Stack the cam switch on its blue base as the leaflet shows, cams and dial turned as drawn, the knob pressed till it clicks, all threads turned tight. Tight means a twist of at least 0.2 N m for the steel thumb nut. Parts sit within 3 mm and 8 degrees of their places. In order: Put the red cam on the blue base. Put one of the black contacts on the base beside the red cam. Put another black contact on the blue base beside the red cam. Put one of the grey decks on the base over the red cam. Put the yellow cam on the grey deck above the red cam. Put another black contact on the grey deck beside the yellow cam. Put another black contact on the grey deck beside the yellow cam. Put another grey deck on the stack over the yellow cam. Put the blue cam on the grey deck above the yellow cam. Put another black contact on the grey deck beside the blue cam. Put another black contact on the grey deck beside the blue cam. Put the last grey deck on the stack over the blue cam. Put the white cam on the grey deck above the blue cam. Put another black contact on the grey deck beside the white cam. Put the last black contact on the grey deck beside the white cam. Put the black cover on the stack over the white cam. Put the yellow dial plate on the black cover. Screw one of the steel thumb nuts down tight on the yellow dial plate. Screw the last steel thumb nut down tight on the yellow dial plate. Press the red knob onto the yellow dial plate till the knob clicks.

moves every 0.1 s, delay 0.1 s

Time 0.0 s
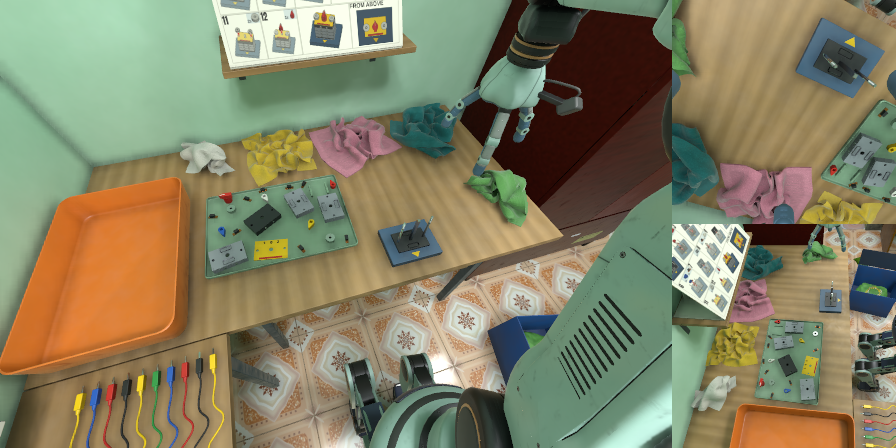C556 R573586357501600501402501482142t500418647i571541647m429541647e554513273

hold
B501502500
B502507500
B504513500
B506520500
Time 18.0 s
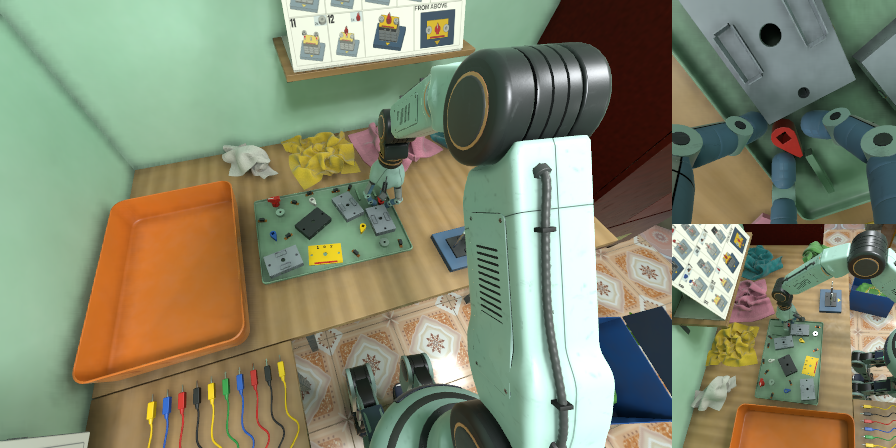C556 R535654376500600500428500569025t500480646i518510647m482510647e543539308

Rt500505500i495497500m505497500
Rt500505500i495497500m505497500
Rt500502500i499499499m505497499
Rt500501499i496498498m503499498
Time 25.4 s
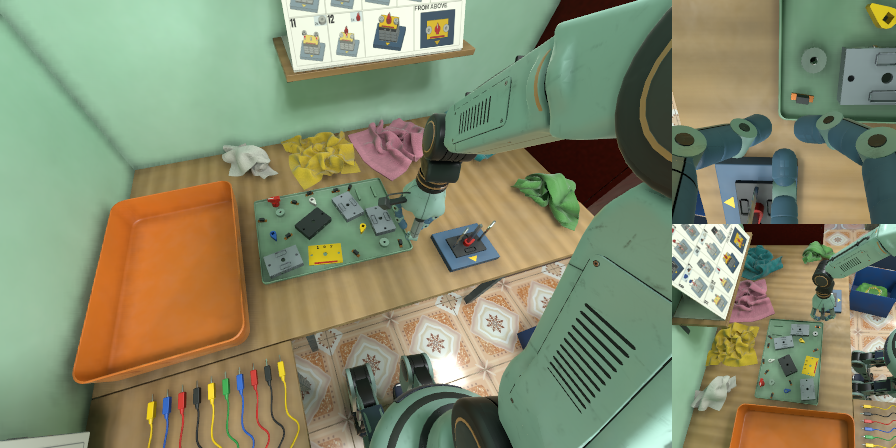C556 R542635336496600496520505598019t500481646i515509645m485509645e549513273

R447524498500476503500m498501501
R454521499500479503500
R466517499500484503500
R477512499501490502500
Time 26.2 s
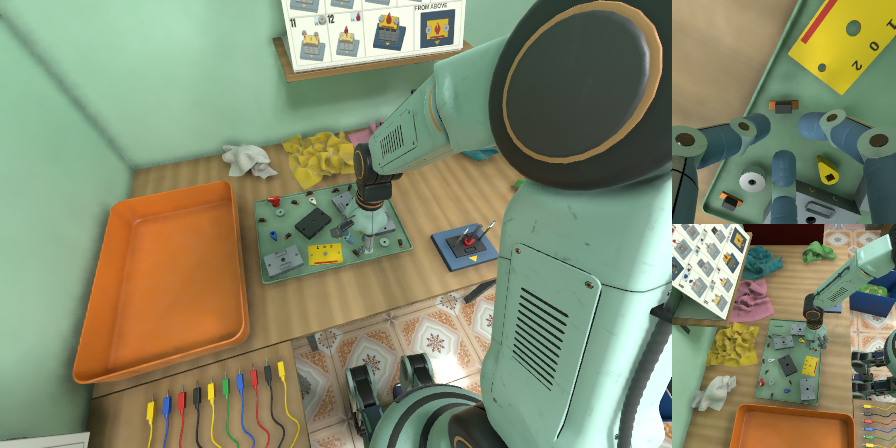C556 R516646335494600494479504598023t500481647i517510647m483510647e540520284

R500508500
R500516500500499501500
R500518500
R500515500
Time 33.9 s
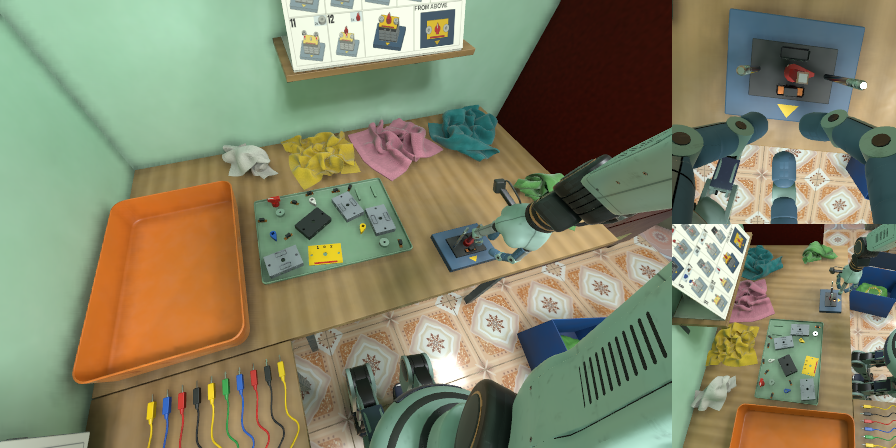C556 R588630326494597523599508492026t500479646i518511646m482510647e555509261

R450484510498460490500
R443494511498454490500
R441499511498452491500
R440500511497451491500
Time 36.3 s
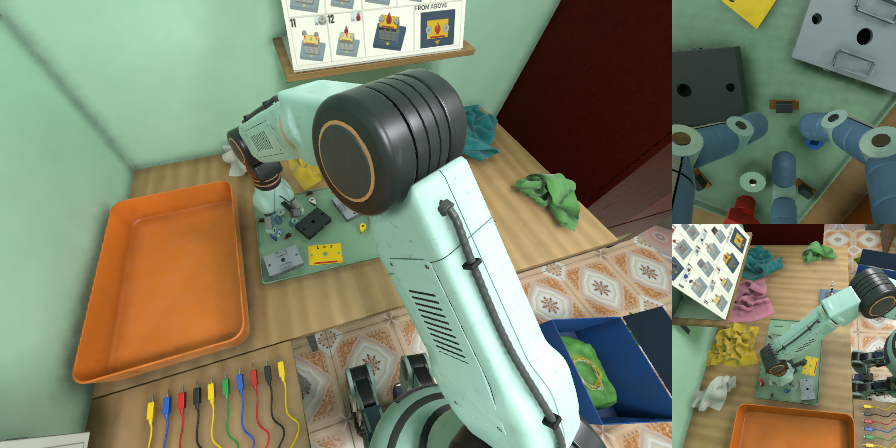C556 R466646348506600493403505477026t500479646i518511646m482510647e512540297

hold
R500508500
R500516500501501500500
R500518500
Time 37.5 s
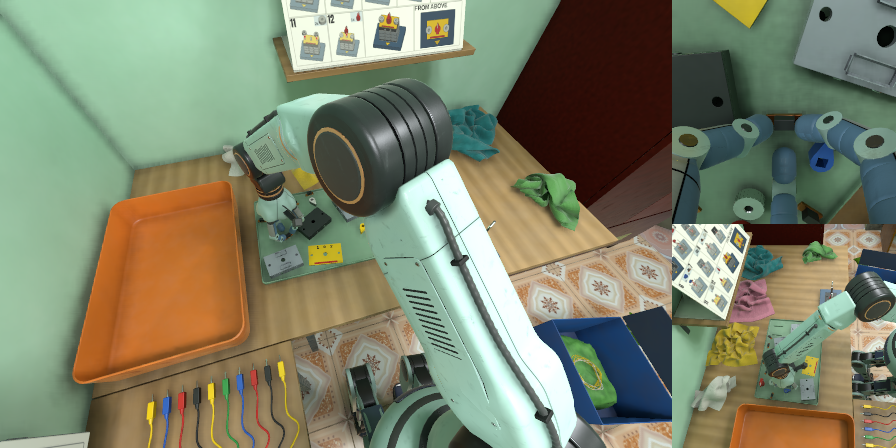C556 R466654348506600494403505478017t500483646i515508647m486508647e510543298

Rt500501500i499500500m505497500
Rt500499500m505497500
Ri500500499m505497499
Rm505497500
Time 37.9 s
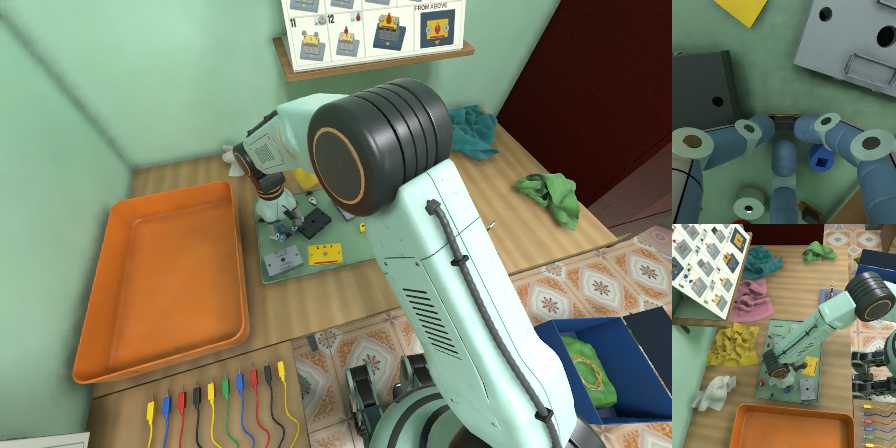C556 R466654348506600494403505478012t500483647i514509647m491505647e510543298

Rt500503499i497498499m502499499
hold
hold
Ri498497499m500500499
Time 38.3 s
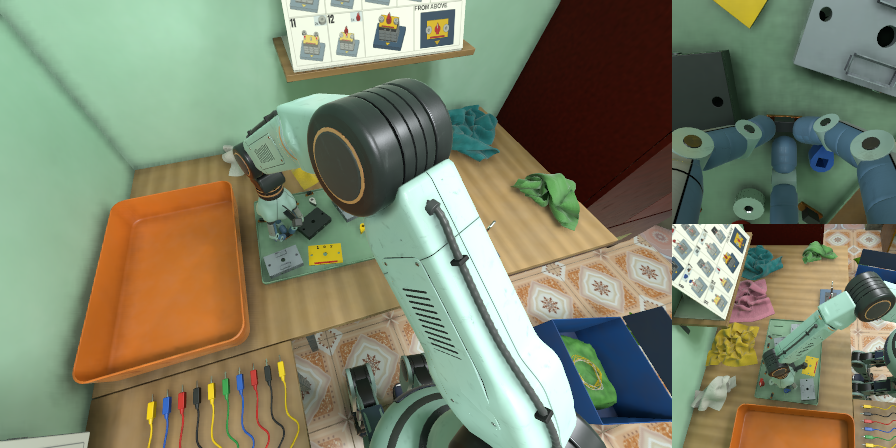C556 R466654348506600494403505478009t500484647i513509647m494503646e510543298

hold
hold
R500491500t500503499i497497498m501499499
R502482500
R512479500499502500500m501499500
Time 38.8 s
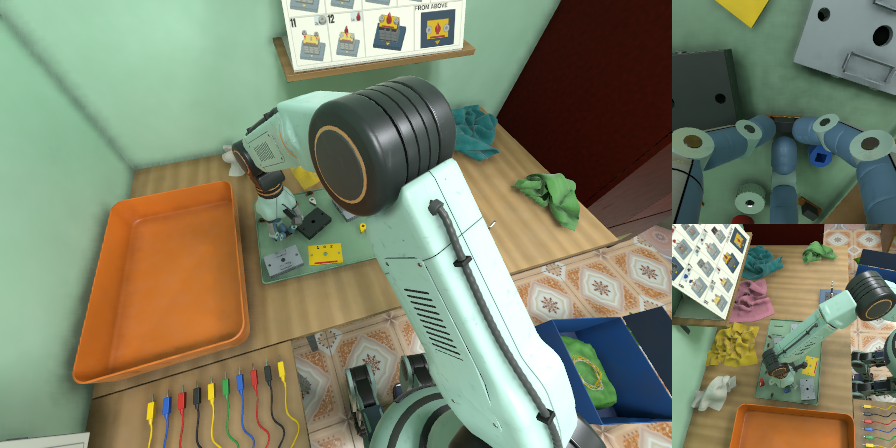C556 R466651348506600494403504478008t500485647i512508646m495503645e511542298

R525481501499503500500
R542487502499505500500
R556493502498507499500i497496499
R562495502498507499500
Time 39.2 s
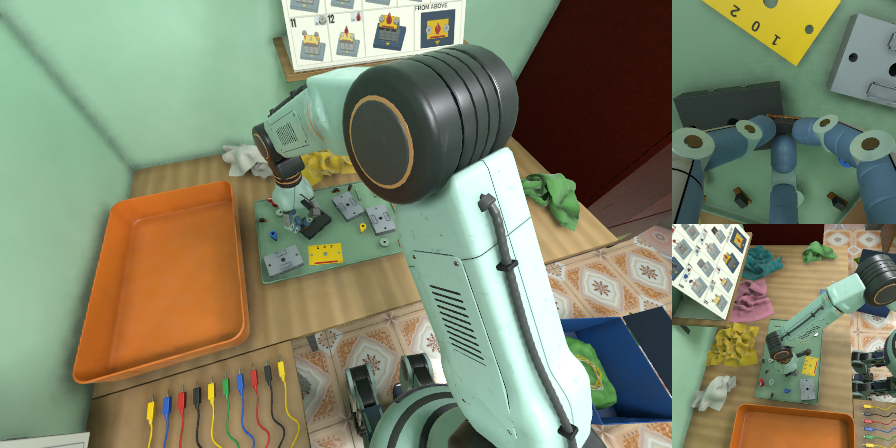C556 R481644349505600493401504484007t500485647i512508646m496502645e518535296

R563496502498507499500
R565496502498508498500
R564496502498507498500
R564496503498507498500
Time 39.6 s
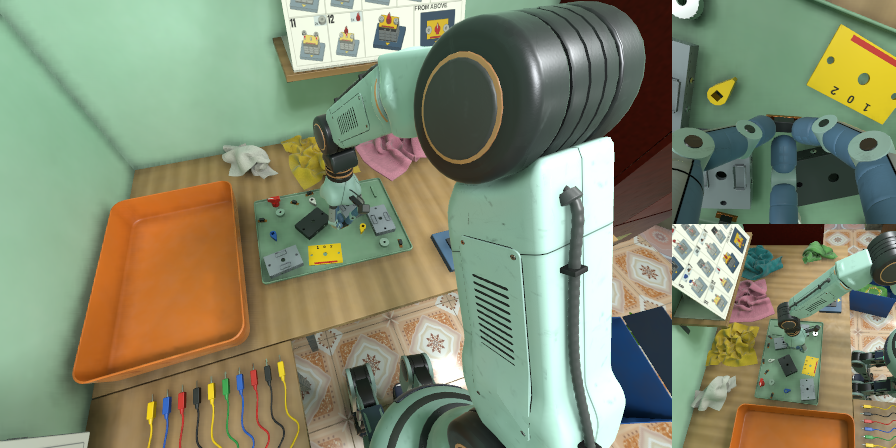C556 R509642350505599489400505495007t500485647i512508647m496502645e532528294

R565496503498508498500
R564496503498508498500
R564496502498507498500
R563496502498507498500
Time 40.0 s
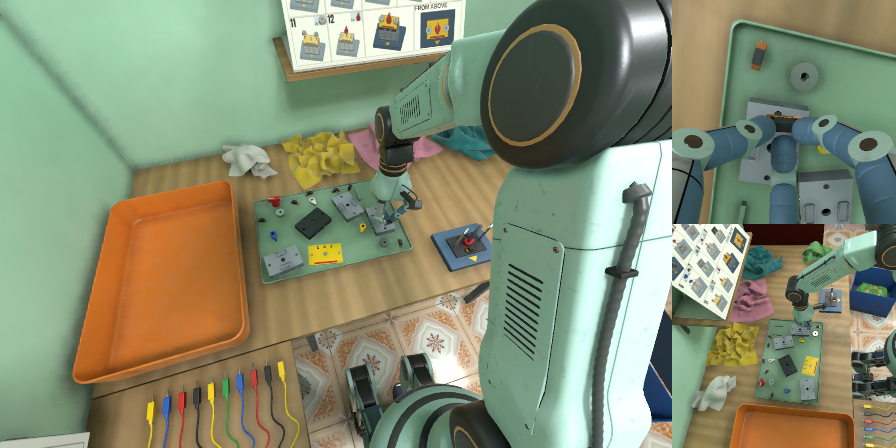C556 R537641351505599486400506507007t500484647i512508647m496502645e543525293

R565496503498507498500
R564496503498507498500
R563497502498507498500
R556500501498506498500
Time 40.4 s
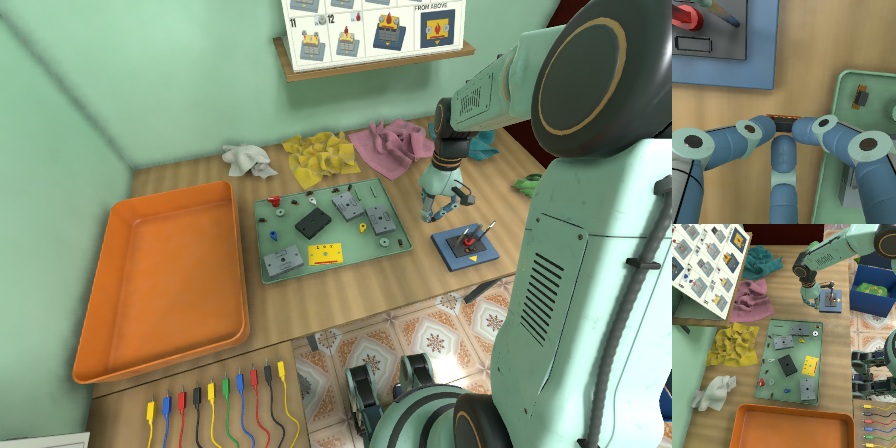C556 R566639351505598482402508517007t500484647i512508647m496502645e553525293

R549504499498505497500
R531512495499503498500
R514516493500502499500i498495498
R504511495
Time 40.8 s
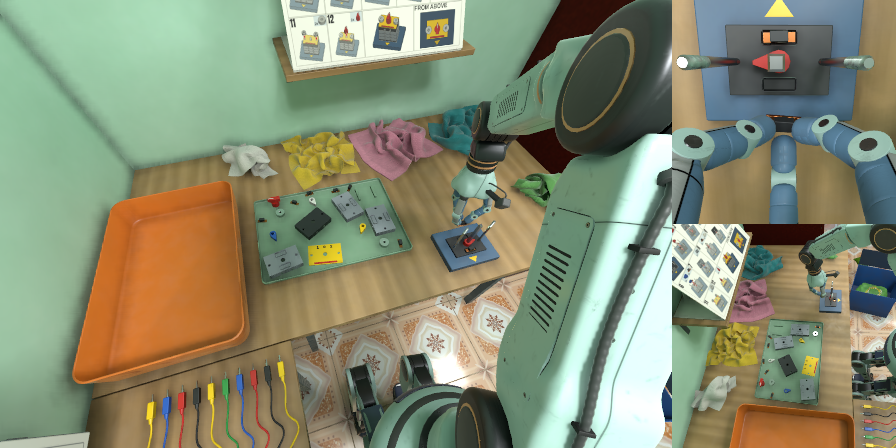C556 R583642350505598480403510523007t500484647i512508647m496502645e561527296

hold
hold
R500500500
R500501499500499500500
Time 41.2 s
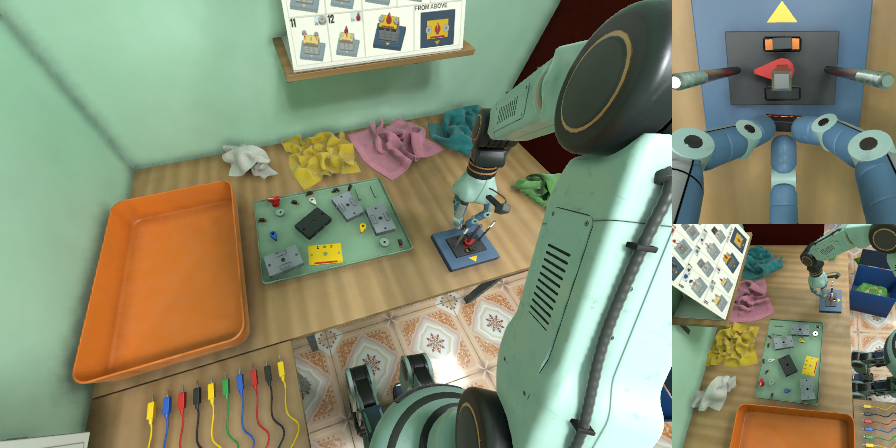C556 R584644349506598480404511524007t500484647i512508647m496502645e561528297

R501505494500496500500
R502508490499494500500
R502509491499495500500
R501509494500497500500
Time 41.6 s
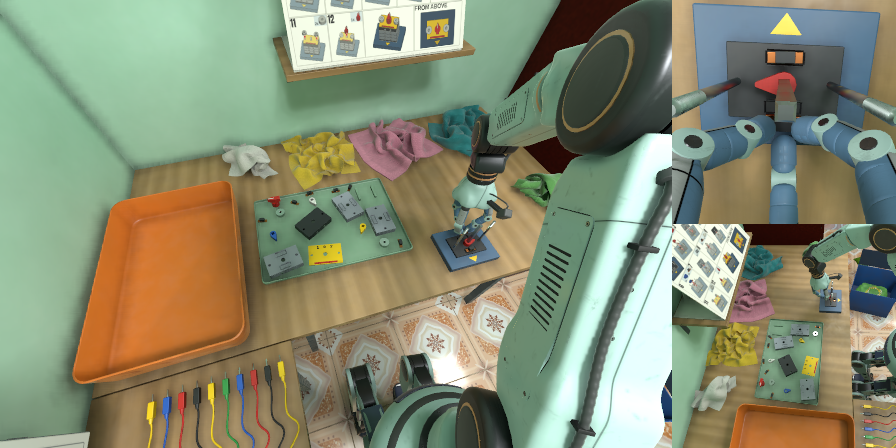C556 R585646346507598479402511518007t500484647i512507647m496502645e561528297

R500507498
R500506499
R500504500
hold
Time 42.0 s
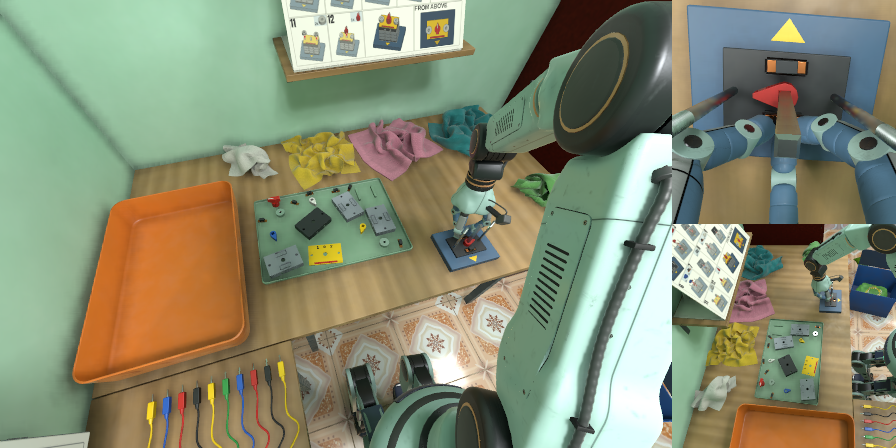C556 R585649345507598480402511516007t500484647i512507647m496502645e562529298

hold
R500502500500500501500t500502499i499498499
Rt500501500i499500500
Rt500498500i502501500m498501500
Rt500495500i504502500m496502500
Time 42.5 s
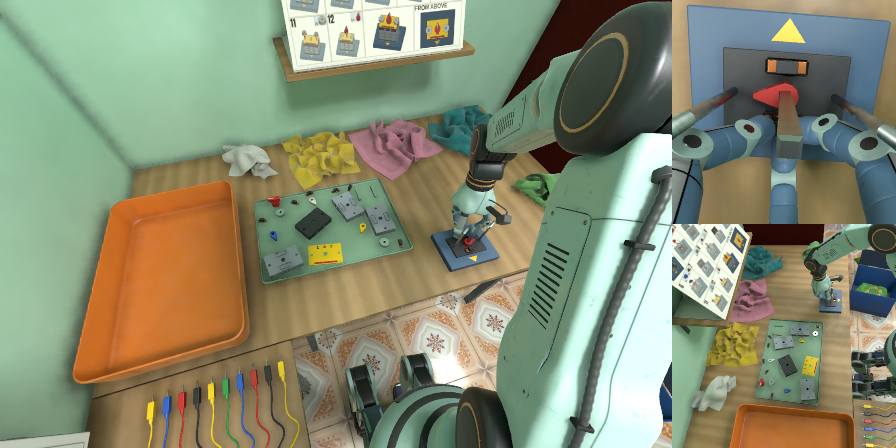C556 R585649345507598480402510516007t500484647i512508647m496502645e562529298

Rt500493500i507503500m488507501
Rt500493500i508504501m489507501
Rt500499500i509505502m491505502
Rt500502500i508505502m495503501
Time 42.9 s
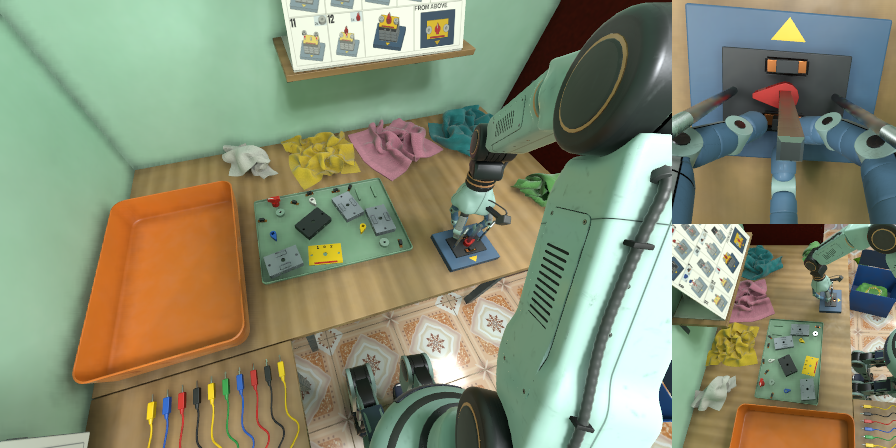C556 R585650345507598480402510516020t500477647i514508645m487507646e562529298

R499494502i501500501
R498484506i499499500
R498479509i497498500
R497478510
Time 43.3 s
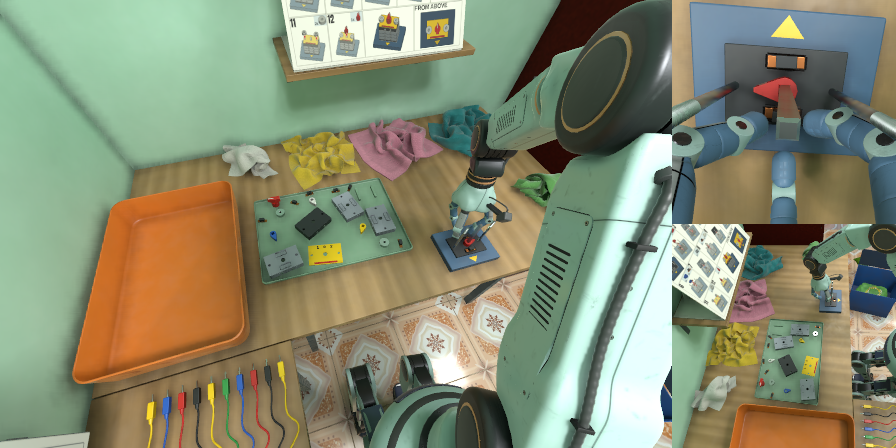C556 R584646346507598480402510516027t500479647i520512647m482510647e561528297

R497483508
R499492504
hold
hold
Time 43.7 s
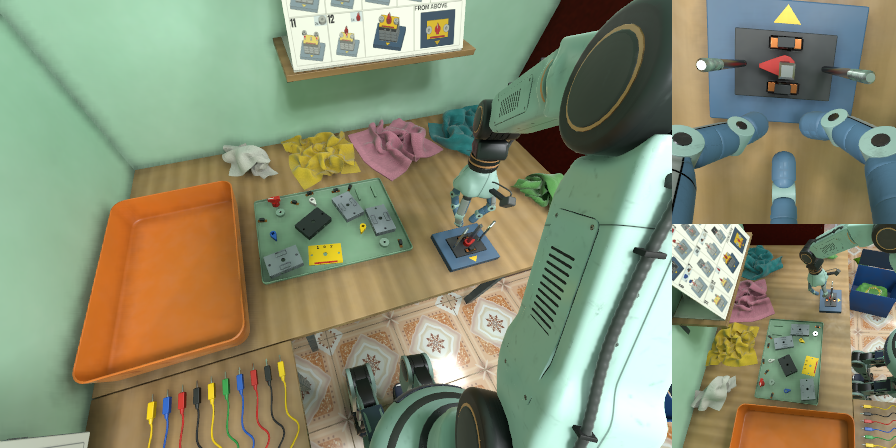C556 R583639349507598480402510516026t500479647i518510647m482510647e561526295

hold
R492501501501504499500t500489500i510506500m490506500
R483502502502510498500t500477500i520512500m480512500
R472503504504518498500t500476500i522513500m478513500
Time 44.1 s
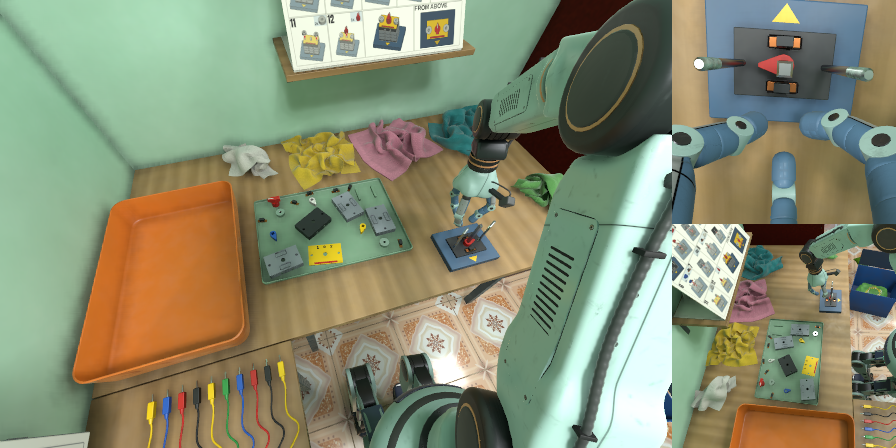C556 R582640350507598480402511519030t500476647i520511647m480511647e560526295

R463504505506524498500
R453505507507529497500
R446506508508534497500
R445506508508535499500
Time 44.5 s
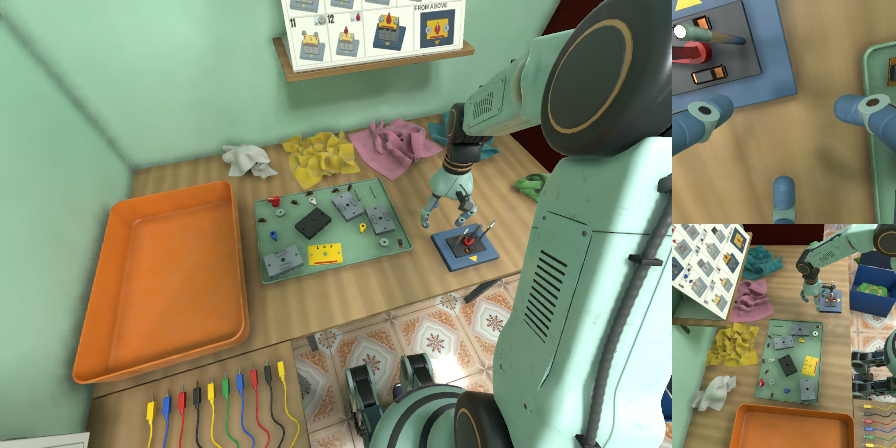C556 R566641352505599486415511552078t500453647i541524647m459524647e554525294

R445506507508536500500
R452505507507532500500
R459505506505527501500
R471504504504519502500
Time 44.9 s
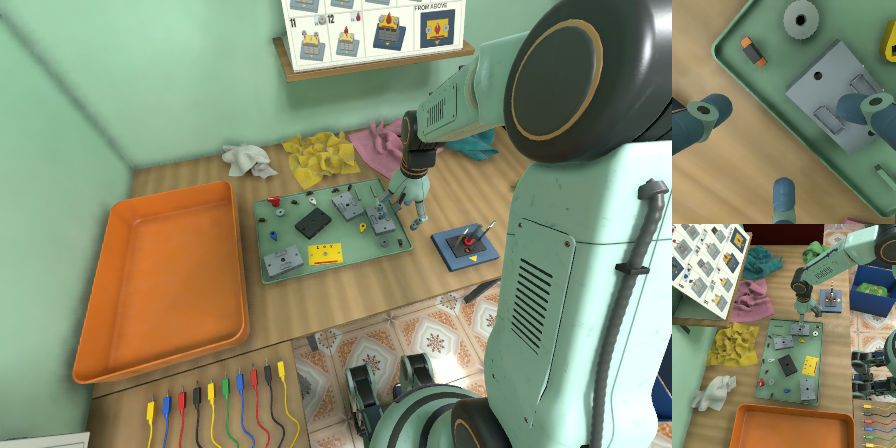C556 R543644356502600496453504588080t500452647i542524647m458524647e547525293

R481502503503513502500
R490501502501507501500
hold
R500500500
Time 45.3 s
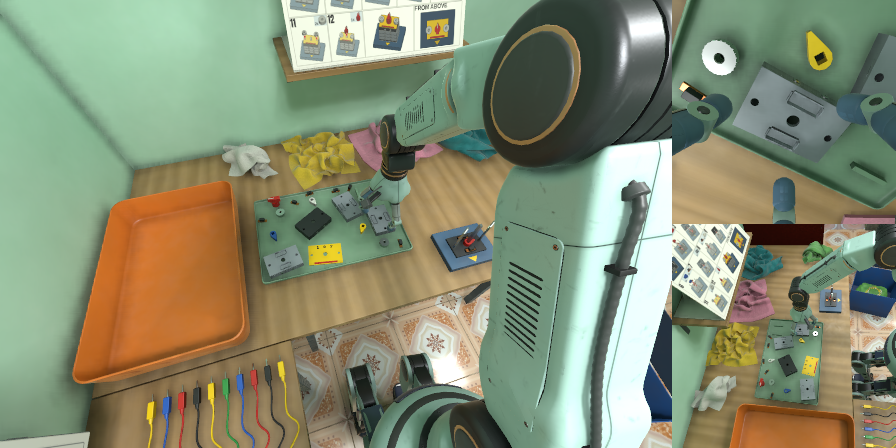C556 R533645357500600500473500596080t500452647i542524647m458524647e544525293

hold
hold
hold
R500507500500499500500
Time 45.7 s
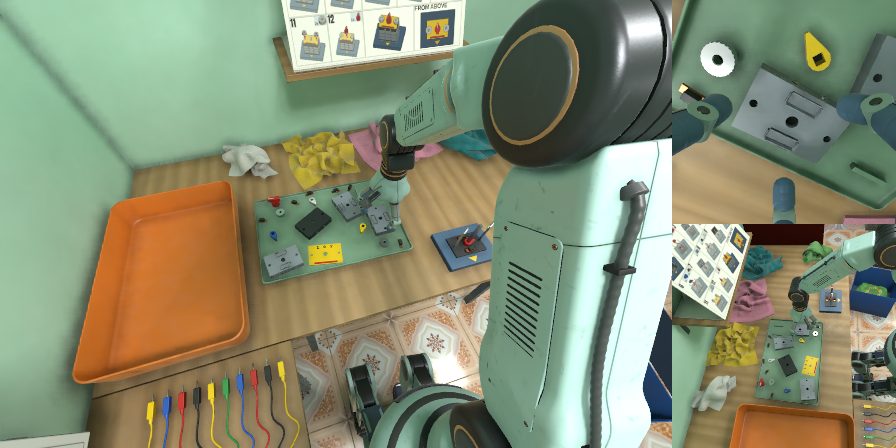C556 R533645357500600500473500596080t500452647i542524647m458524647e544525293

R500513499
R500515499
R500514499
R500512500
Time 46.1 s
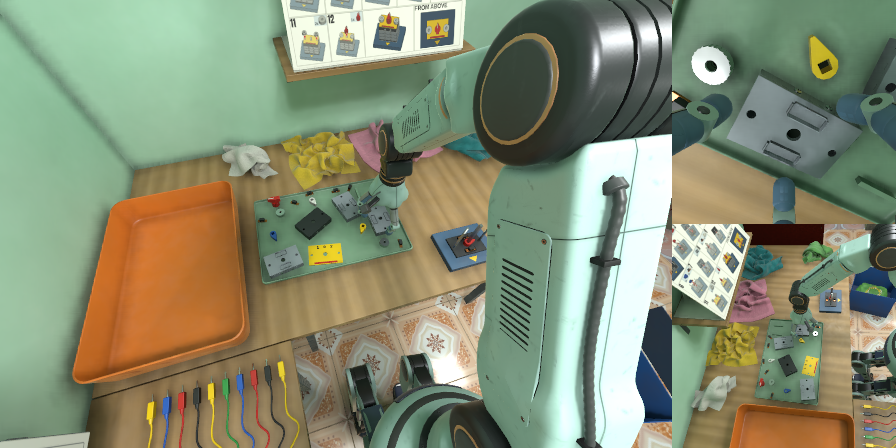C556 R533650357500600500472500596080t500452647i542524647m458524647e543527295

R500510500
R500506500
hold
hold
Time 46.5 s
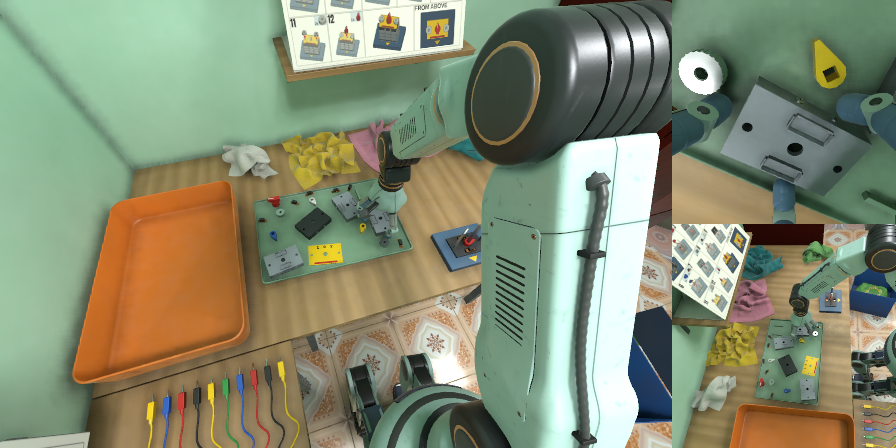C556 R533654357500600500472500596080t500452647i542524647m458524647e543529298

Rt500505500i496497500m504497500
hold
Rt500505500i496497500m504498500
Rt500505500i495498500m504498500
Rt500505500i495498500m504498500
